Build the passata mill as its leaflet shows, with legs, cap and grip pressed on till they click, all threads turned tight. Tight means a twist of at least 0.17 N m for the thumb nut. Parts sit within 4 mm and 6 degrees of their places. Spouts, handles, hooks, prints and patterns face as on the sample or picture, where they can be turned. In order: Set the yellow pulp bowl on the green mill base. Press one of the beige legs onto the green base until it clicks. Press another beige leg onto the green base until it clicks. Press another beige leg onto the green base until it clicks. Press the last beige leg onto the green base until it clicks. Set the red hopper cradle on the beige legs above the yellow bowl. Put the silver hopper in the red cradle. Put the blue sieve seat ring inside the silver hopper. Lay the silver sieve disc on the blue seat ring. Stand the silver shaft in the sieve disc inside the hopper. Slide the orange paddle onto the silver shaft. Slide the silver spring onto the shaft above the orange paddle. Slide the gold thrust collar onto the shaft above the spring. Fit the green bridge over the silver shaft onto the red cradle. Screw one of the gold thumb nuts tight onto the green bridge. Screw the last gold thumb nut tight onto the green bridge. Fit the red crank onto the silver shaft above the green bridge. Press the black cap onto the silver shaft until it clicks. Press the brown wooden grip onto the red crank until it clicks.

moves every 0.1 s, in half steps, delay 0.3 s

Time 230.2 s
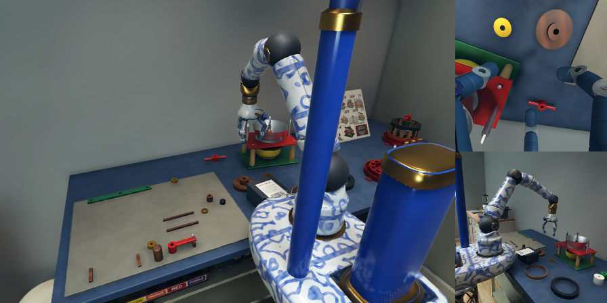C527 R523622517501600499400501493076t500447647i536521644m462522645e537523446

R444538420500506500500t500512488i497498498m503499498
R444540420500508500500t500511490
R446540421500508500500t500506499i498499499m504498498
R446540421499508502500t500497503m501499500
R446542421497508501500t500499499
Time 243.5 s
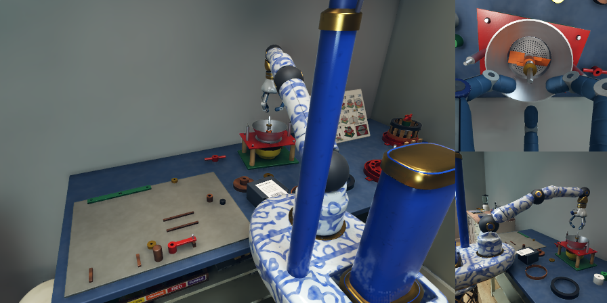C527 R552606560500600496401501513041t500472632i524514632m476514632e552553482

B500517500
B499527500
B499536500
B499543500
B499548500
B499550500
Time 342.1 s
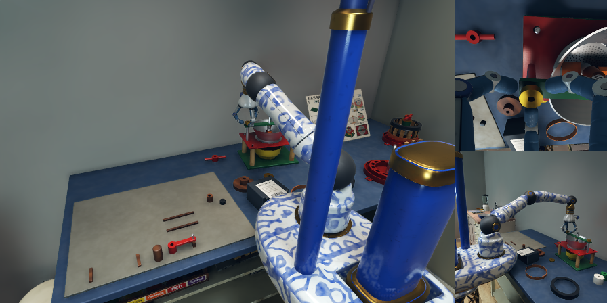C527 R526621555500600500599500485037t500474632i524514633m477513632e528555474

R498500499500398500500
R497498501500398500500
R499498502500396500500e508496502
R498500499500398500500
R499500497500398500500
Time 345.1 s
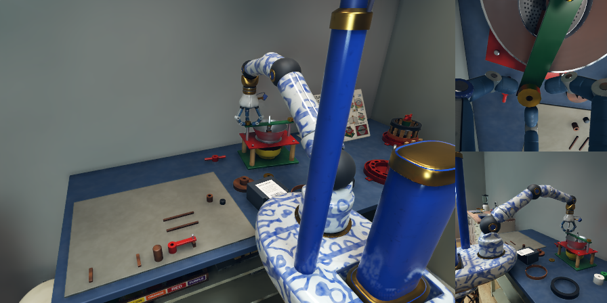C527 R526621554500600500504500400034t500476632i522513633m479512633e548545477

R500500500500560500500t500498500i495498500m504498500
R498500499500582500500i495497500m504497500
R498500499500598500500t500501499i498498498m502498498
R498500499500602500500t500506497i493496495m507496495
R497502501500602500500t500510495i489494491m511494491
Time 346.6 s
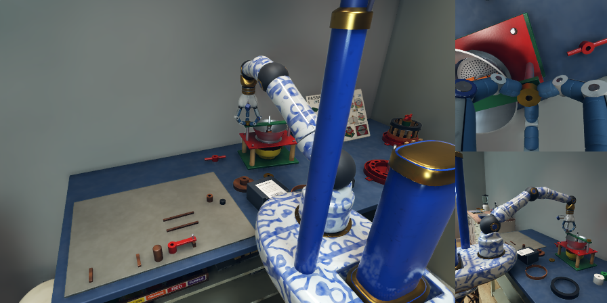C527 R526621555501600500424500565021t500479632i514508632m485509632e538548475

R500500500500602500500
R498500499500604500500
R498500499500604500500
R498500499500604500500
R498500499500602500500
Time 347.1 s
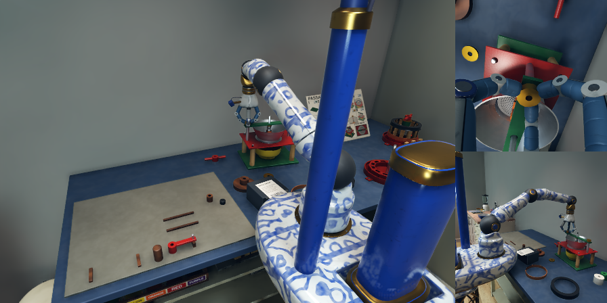C527 R526621555500600500513500599021t500479632i514509631m485509632e534551475

R498500499500602500500e484512496
R498500499500602500500
R498500499500604500500
R499500497500604500500
R499500497500602500500
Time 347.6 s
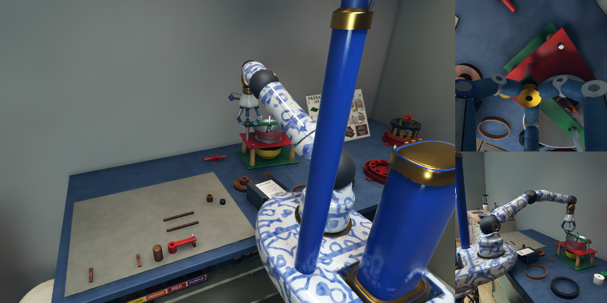C527 R527621555500600500590500544021t500480631i514509632m485510632e531554474

R498500499500602500500e484514496
R498500499500602500500
R496500498500602500500
R496500498500600500500
R496500498498590499500
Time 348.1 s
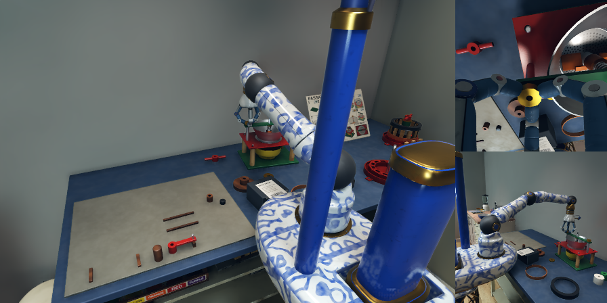C527 R527621555500600500586500448021t500480631i514509632m485510632e527556473

R498500499498574499500
R498500499500542500500
R498500499500514500500
hold
hold
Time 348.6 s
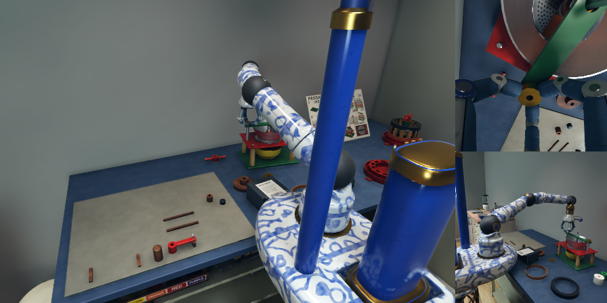C527 R526621554500600500521500402021t500480631i515509632m486510632e525558473

R500500500500496500500t500506496i492496495m507494494
Rt500502499i497498499m503498499
R500500500500496500500t500499500i501500500m499500500
R500500500501490498500t500499500i501500500m499501500
R500502500501466498500t500498500i501501500m498501500
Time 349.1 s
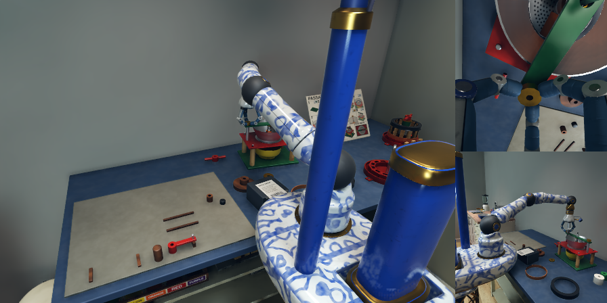C527 R526621554500600500519500402021t500480631i515509632m486510632e525558473

R500500500500438500500t500498500i502501500e504498502
R502500501500416500500t500494501i506503500m494503500
R501500503500402500500t500495500i507503499m494503500
R501500503500398500500t500497500i507503499m494502500
R501498503500398500500i502501500
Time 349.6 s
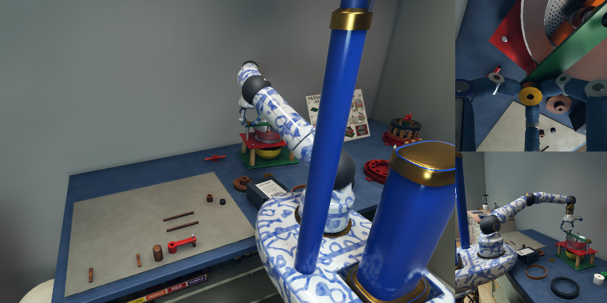C527 R526621554500600500551500414027t500477632i518511633m484511632e525558473

R501498503500396500500e507496504
R499500502500396500500t500501501
R497500501500396500500
R499498502500398500500
R500498500500398500500
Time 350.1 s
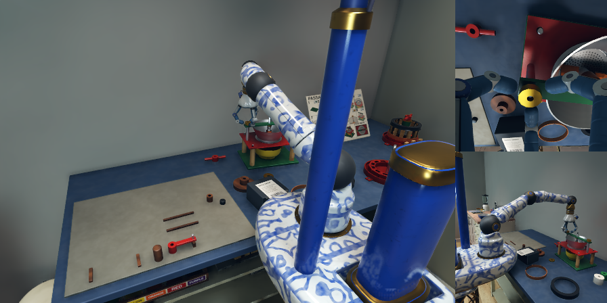C527 R527621555500600500600500495038t500473632i524513632m478514632e528556474

R500500500500396500500
R498498499500398500500
R500498500500398500500
R498500499500398500500e506496501
R498500499500398500500
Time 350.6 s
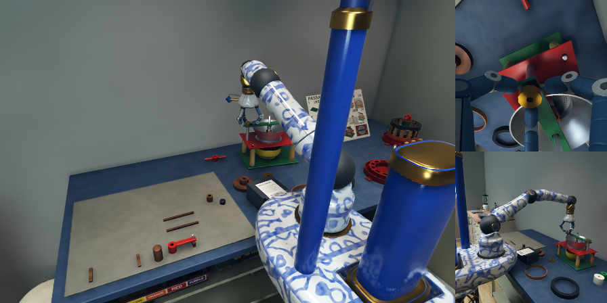C527 R526621555500600500559500581037t500474633i523513632m477514632e532553474

R498498499500398500500
R501498498500398500500
R501500498500398500500
R501498498500396500500
R499498497500396500500
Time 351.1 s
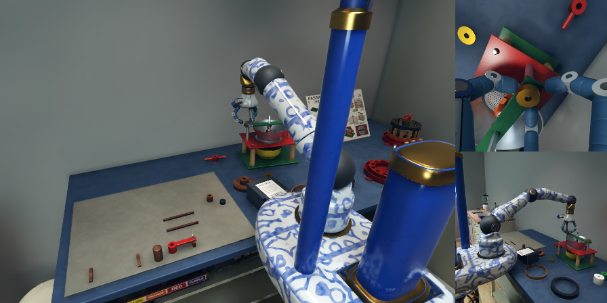C527 R525621555500600500465500594037t500474633i523513632m477514632e535550475

R499500497500398500500e509494500
R501500498500398500500
R501498498500396500500
R503498499500398500500
R503500499500398500500
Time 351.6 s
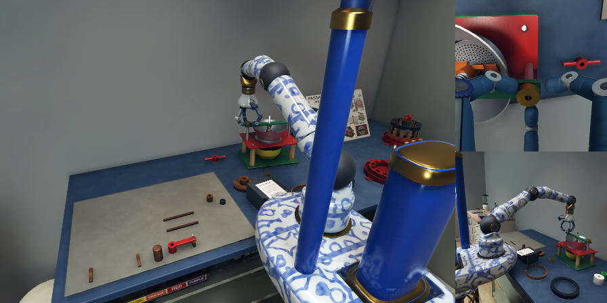C527 R525621554500600500402500521037t500474633i523513632m477514632e539548475

R503500499500396500500
R503498499502396501500
R503498499502398501500e511494501
R503500499501400498500
R500500500501410498500
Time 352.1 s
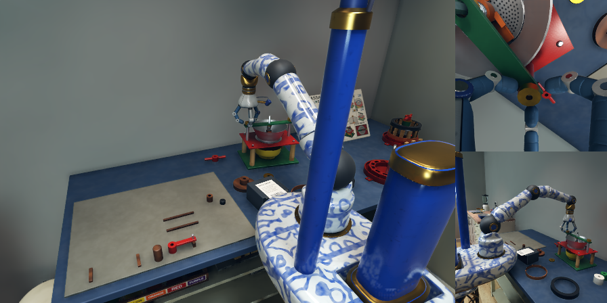C527 R526621554500600500429500429037t500474633i523513632m477514632e544546476

R502500501500426500500
R502498501500458500500
R500500500500488500500
hold
hold
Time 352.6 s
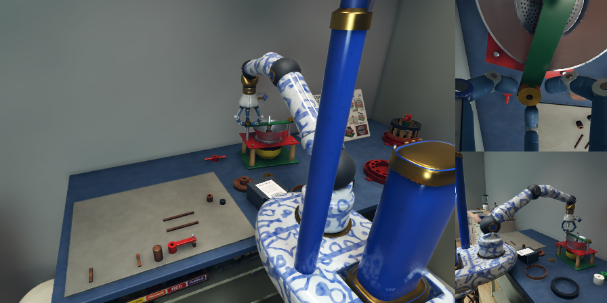C527 R526621554500600500503500400037t500474633i523513632m477514632e547545477

R500498500500502500500t500503499i498499500m502499500
R500498500500504500500t500505499i496498500m504497500
R500500500500504500500t500505500
R500500500500508500500i496498500m504497500
R500500500500534500500t500498500i496498500m504498500
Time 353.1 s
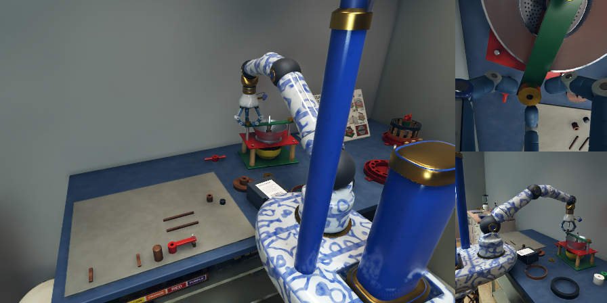C527 R526620554500600500504500400035t500475633i523513632m478513632e547545477

R499500497500564500500t500497500i496498500m504498500
R499500497500586500500i496498500m504498500
R498500499500600500500i496498500m499500500
R499500502500606500500i496498500
R499500502500606500500t500501500i500499500m500499500e478508495
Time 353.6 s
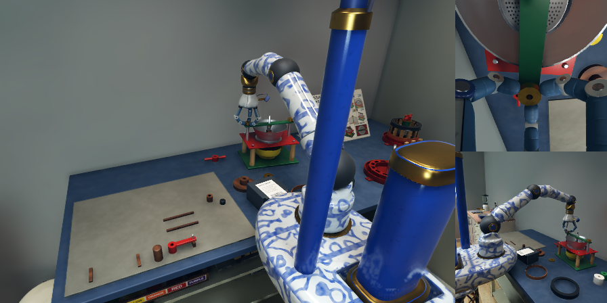C527 R526621554500600500469500405026t500476633i517510632m484510632e546545476

R499500502499606502500t500505498i496497497m506496497
R497500501499606502500t500509496i491495494m511493494
R499500502500606500500t500510495i488494491m513492491
R499500502500608500500
R499500502500608500500
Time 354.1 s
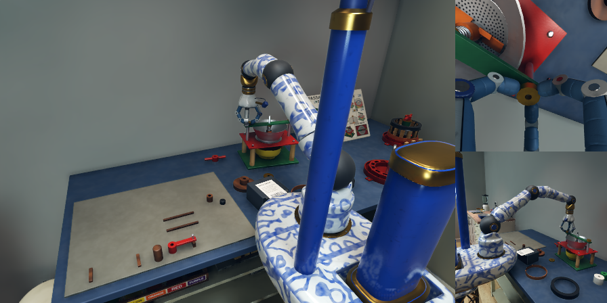C527 R526621554500600500406500467024t500476633i515508633m484510633e542547475

R499500502500606500500e480512499
R500500500499606502500
R500500500499606502500m513492491
R500500500498606499500
R500500500500606500500
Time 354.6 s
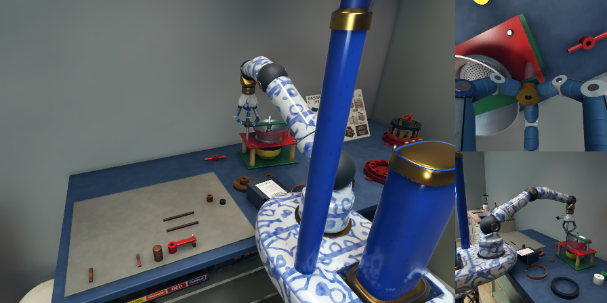C527 R526621555500600501430500571022t500478632i514508632m484509632e537549475

R500500500500606500500e481510497
R500500500500606500500
R500500500500608500500
R498500499500606500500
R498500499500606500500
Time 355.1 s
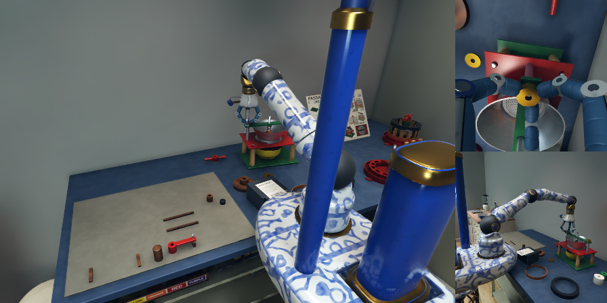C527 R526621555500600500525500597021t500478632i514508631m485510632e534552475

R498500499500608500500
R500500496500608500500i488498493m509487492e482512495
R498500495500606500500m507485492
R498500495500594500500i485503493m506483492
R497498496500576500500i486504494m504481492
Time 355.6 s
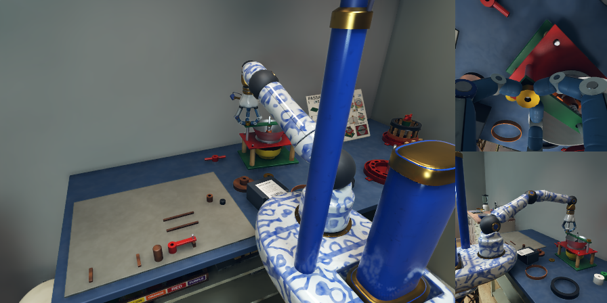C527 R527621556500600500596500529021t500480631i516503631m489515631e531554474

R496498496500544500500
R494498495i490502496m502481493
hold
Rt500507496m501480493
Rt500506497i493502497m502486494
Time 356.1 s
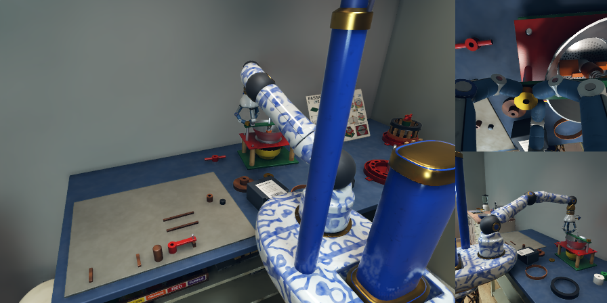C527 R527621555500600500593500464017t500480631i512504630m492515630e528556474

Rt500502499i497501499m501496498
R494498495498498499500t500499500i501500500m499500500
R494498495498496499500t500498500i501501500m498500500
R495500497500492500500t500498500i501501500m497499500
R496500498500470500500t500497500i501501500m497499500
R498500499500442500500t500495500i505504500m492501500
R497500501500422500500i509506501m488500501
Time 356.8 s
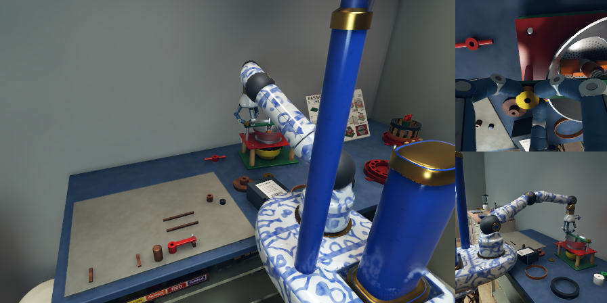C527 R527621555500600500594500465021t500479632i514505631m492518631e528556474

R497498501501410498500t500498501i510508501m487500501e506496501
R499498502501406498500i505505501m491496501
R499498502500406500500t500500501m496496501
R502498501500406500500
R500498500500404500500
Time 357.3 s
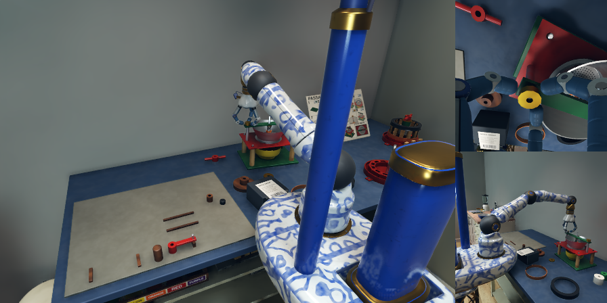C527 R526621555500600500598500522035t500474632i522511632m481518632e529555474

R498500499500404500500e508494502
R498500499500408500500
R498498499500418500500
R500498500500432500500
R500500500500460500500
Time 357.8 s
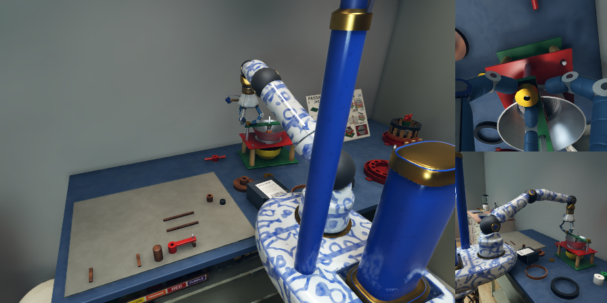C527 R526621555500600500542499591038t500473633i523514632m477514633e533552474

hold
hold
Rt500504500i498499501m502498500
R500500500500504500500t500506500i496498501m504497500
Rm504497500
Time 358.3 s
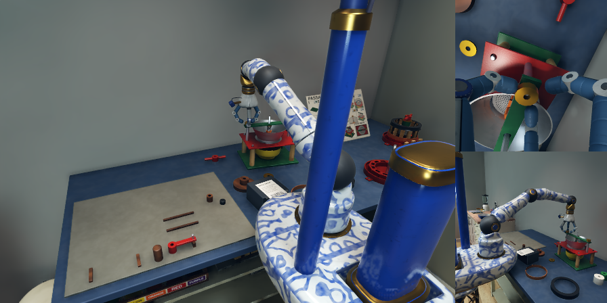C527 R526621555500600500493500600038t500473633i523514632m477514633e534551474

R500498500500504500500t500499500i496497500m505498500
Ri495497500m505498500
R500500500500502500500i495497500m505498500
R500500500500504500500i495497500m500500499
R500500500500508500500i495497500
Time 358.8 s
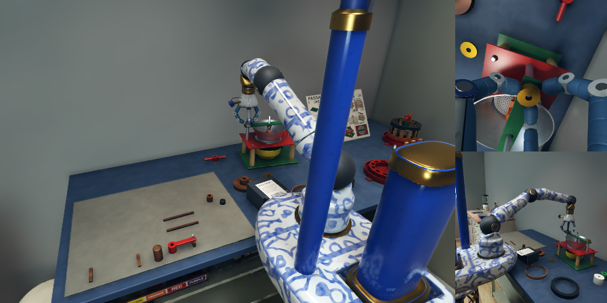C527 R526620555500600500496500600029t500477633i520512633m481511633e534551474

R500500500500528500500i495497500
R501500498500550500500t500504498i496498497m504497498
R503500499500568500500t500511495i488494491m513492492
R504500500500578500500t500517490i482490483m521487484e487510500
R503498499499574502500t500516490i479490481m521486482
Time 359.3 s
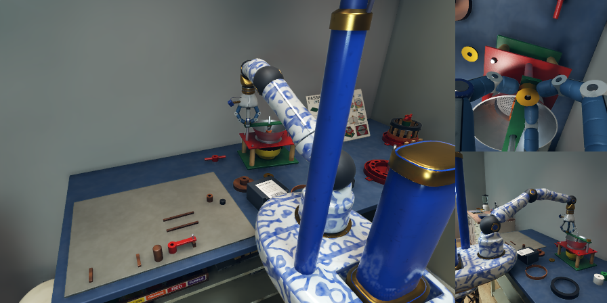C527 R526620555500600500507500600026t500475633i514508633m482511633e534551474

R501498498500562500500t500514491i480493484m517485485
R500498500500536500500t500515490i476494481m517482483
R500498500500512500500i475495481
Rm515480483
Ri475496481
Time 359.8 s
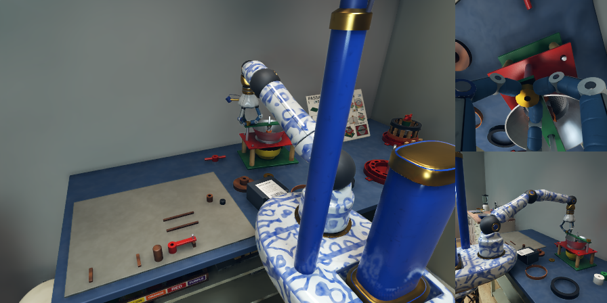C527 R526621555500600500566500575022t500479632i516502632m488514631e532553474

hold
Ri474497481m514479483
hold
R501496498
hold
Ri474498481m514478483
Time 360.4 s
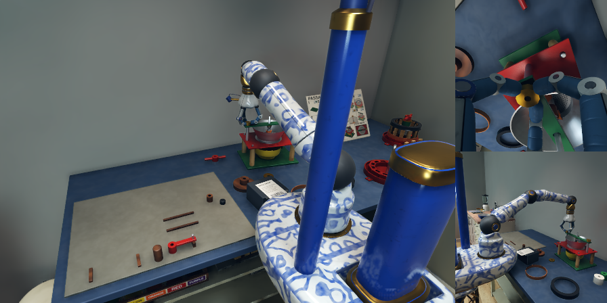C527 R526621555500600500570500572022t500479632i516502632m488515632e531553474

hold
Ri473499480m513477482
Rt500508495i485498491m509488492
Rt500500499i500499500m501500500
Rt500499500i501499500m500501500
Rt500498500i502500500m498501500
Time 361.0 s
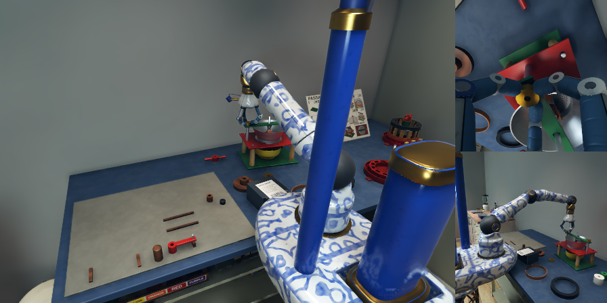C527 R526621555501600500569500572021t500479632i515503632m487514632e531553474

Rt500498500i501501500m497501500
Rt500497499i502502499
Rt500494500i508508499m493501500
Rt500497500i507509499m493499500
Rt500499501i504508500m493498500
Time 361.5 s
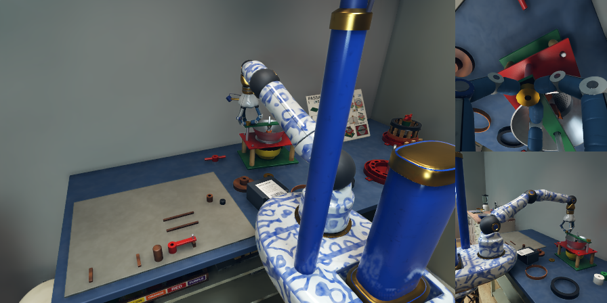C527 R526620555500600500570500572025t500477632i517503633m487516632e532553474

Ri501504501
hold
Rm499499500
R500490500
R500472500i499501500
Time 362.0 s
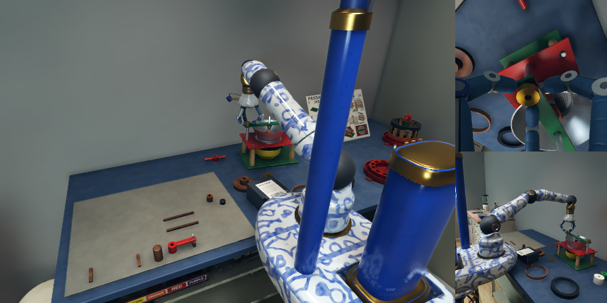C527 R526620555500600500570500571037t500473632i523512632m478514632e532553474

R498464495
R496468489500496500500
R486480470500490500500
R472494444500484500500
R464504421500480500500
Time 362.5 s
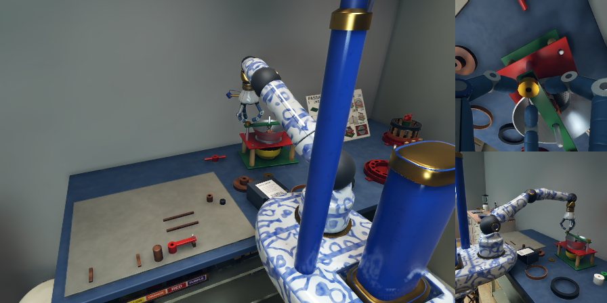C527 R526615555500600500570500571038t500473633i523513633m477513632e532552474

R460512410500478500500e465450419
R459516408498476499500
R457518407498474499500
R457518407498474499500
R459518408498476499500
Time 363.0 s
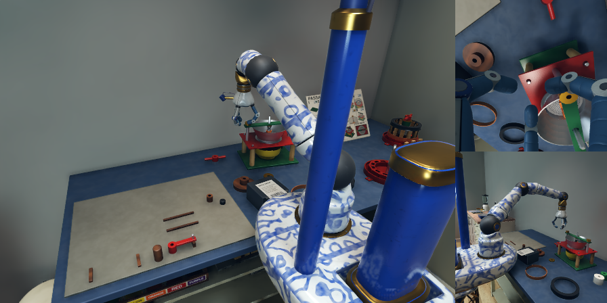C527 R518615538500600501558500581037t500473633i523514633m477513632e526540458

R457520407500476500500
R457520407500474500500
R458520409498474499500
R458522409498476499500
R458522409498476499500e503484450
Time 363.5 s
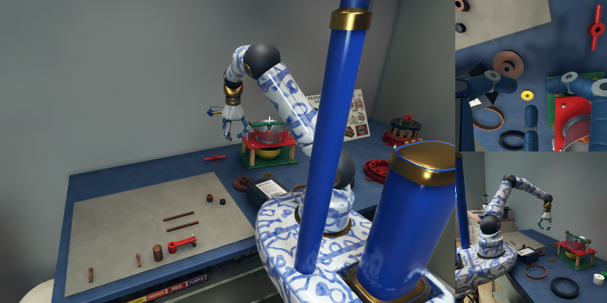C527 R507620512500600501536499593037t500473633i523514633m477513632e524528438

R459522408498476499500e502488452
R457524407500476500500
R458524409500474500500
R458522409497474501500
R459524408497476501500
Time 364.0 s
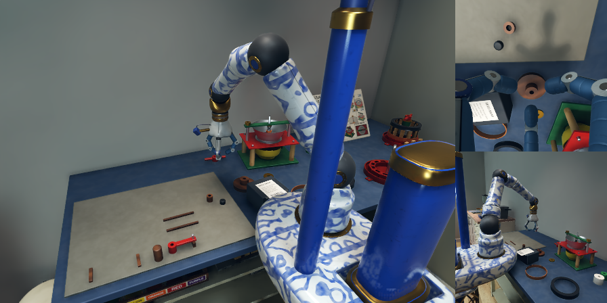C527 R495627486500600501513499599037t500473633i523514633m477513632e526523423

R459524408500476500500
R459524408500476500500
R458524409497474501500
R458526409497474501500
R458526409500476500500e484514461
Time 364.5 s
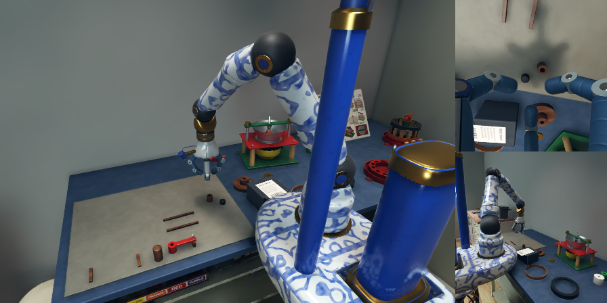C527 R483634461500600501488499599037t500473633i523514633m477513632e527521413

R459528408500476500500e482516460
R459528408499474502500e482518464
R460528410497474501500
R461530413497476501500
R463530418499478502500
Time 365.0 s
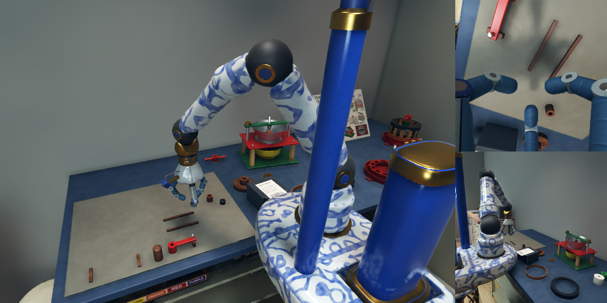C527 R473640438501600501467499594037t500473633i523514633m477513632e523525403

R471526434500482500500
R481522457500488500500
R491514478499492502500
R497504492
hold
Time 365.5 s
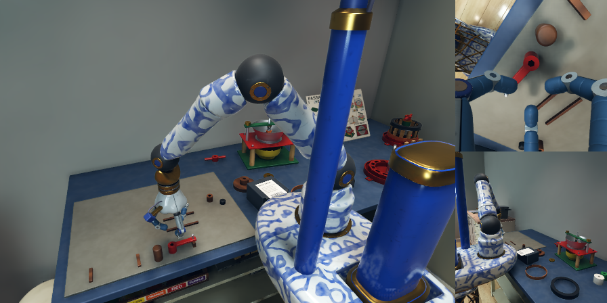C527 R461649412501600501445500584037t500473633i523514633m477513632e517531393

hold
R499500502
R499510502t500497500i503501500m497501500
R498528504
R498546504t500498500
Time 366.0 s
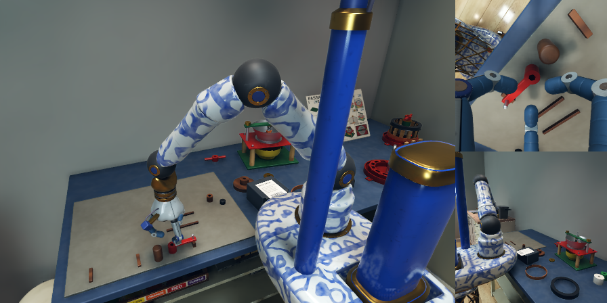C527 R460651409500600500442500582037t500473633i523514633m477513632e516532392

R499556502m499501500
R502550501
R502534501
R500520500
hold
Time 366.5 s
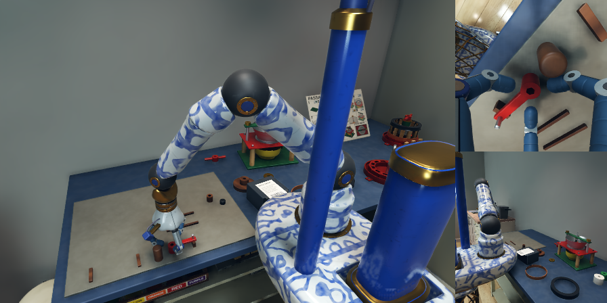C527 R460662410500600501442500582043t500471633i525515633m475514632e511537393

hold
hold
hold
Rt500506500i495497500m504498500
hold
Rm504497500
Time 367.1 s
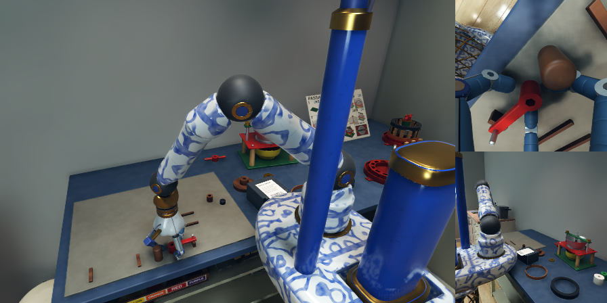C527 R460666410500600500442500582043t500471633i526515633m475515632e508540393

Rt500503500i495497500m504497500
Rt500502500i495497500m504497500
Rt500503500m504498500
Rt500503500i495497500m504498500
Rt500503500i495497500m504498500
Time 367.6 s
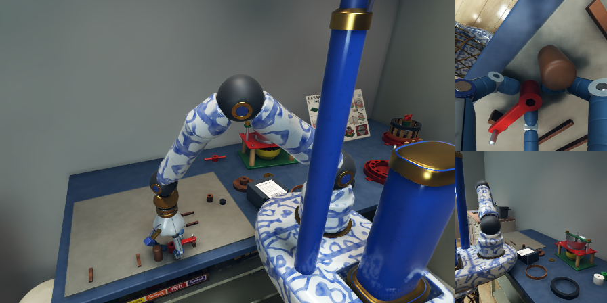C527 R460666410500600500442500582031t500477633i520511633m479512632e508540393

Rt500504500i495497500m504498500
Rt500503498i495497496m505497497
Rt500511492i485491487m515491488
Rt500517486i477486477m523487478
Rt500519486i475485476m526486476
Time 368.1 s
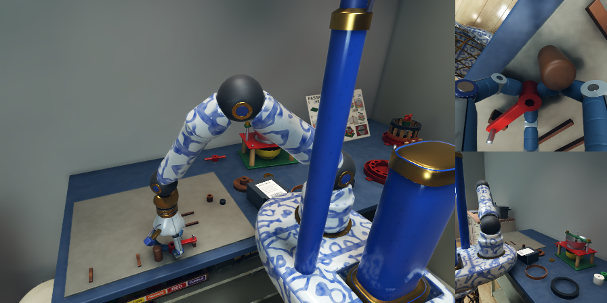C527 R459665410500600500442500582022t500480633i515509634m483509633e508540393

Rt500515490i481486482m523490482
Rt500512492i485488486m520493486
hold
Ri485487486
hold
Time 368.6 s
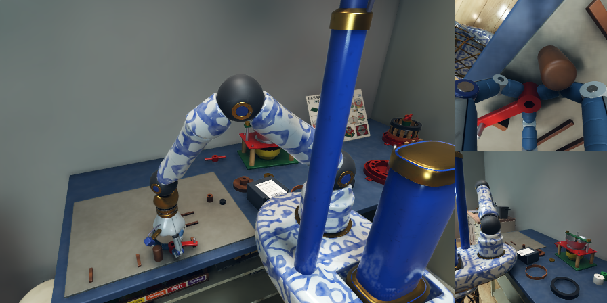C527 R460666410500600500442500582019t500482631i512509631m483507631e508540393

R500488500
R500468500
R502450501
R502436501
R505438507i485486486m521494485e531470496
R512450520t500514490i483485483m523493482
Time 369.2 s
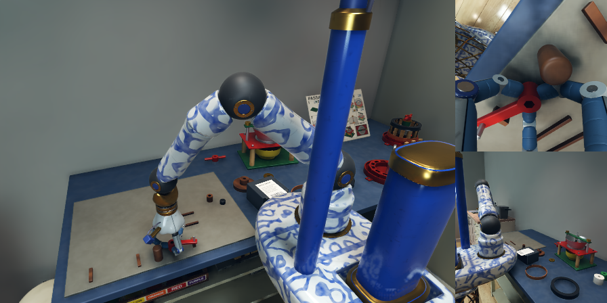C527 R459662410500600500442500581019t500482631i512509631m483507631e510538393

R526462542t500516489i481484481m525491480
R540464567501502498500t500518487i479482477m527490477
R549464581
R552464584500504500500
R552466587
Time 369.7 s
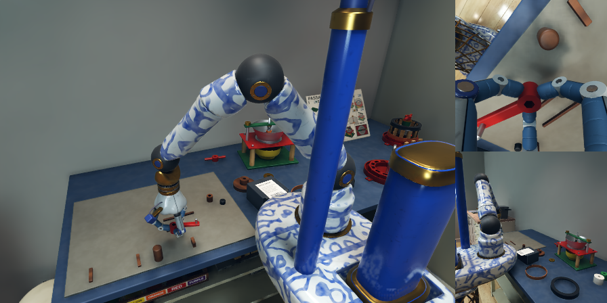C527 R463648415500600500442500582019t500482631i512509632m483507631e519529395

R552468587501502498500
R552468587501504498500
R552468587
R554468588501502498500m528491477
R552468587501502498500t500516489i482482481m526493480e520490526
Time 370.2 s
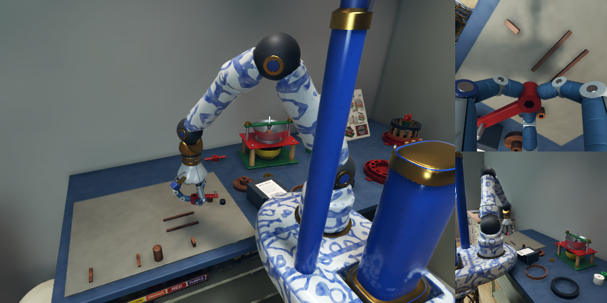C527 R475639435499600500444500583019t500482631i512509632m483507631e528521407

R552470589501504498500t500518487i480481478m528491477
R551470586
R552470587501502498500i480481477
R552472587500504500500m528492476
R552472587
